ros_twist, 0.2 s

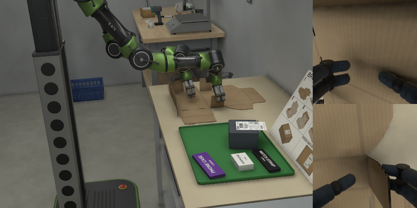R 665 -111 860, 15 0 -99, 0 -100 0, 35, tips 0 -23 129, 12 30 131, -12 29 131. L 552 10 834, 15 -42 -90, 6 91 -41, 41, tips 0 28 128, 12 -30 131, -12 -29 131. Base. Camera 210 -1882 1589, 8 92 -38, 99 -11 -5

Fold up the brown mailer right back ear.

right_twist: {linear: {x: 0.003, y: -0.012, z: 0.003}, angular: {x: 0.00, y: 0.00, z: 0.00}}
right_gripper: {position: 0.031}
right_thumb: {thumb_x: 0.000, thumb_y: 0.016, thumb_z: 0.000}
right_index: {index_x: 0.000, index_y: 0.000, index_z: 0.000}
right_middle: {middle_x: 0.000, middle_y: 0.000, middle_z: 0.000}
left_twist: {linear: {x: 0.000, y: 0.000, z: 0.000}, angular: {x: 0.00, y: 0.00, z: 0.00}}
left_gripper: {position: 0.061}
left_thumb: {thumb_x: 0.000, thumb_y: 0.005, thumb_z: 0.000}
left_index: {index_x: 0.000, index_y: 0.000, index_z: 0.000}
left_middle: {middle_x: 0.000, middle_y: 0.000, middle_z: 0.000}
cmd_vel: {linear: {x: 0.000, y: 0.000}, angular: {z: 0.00}}
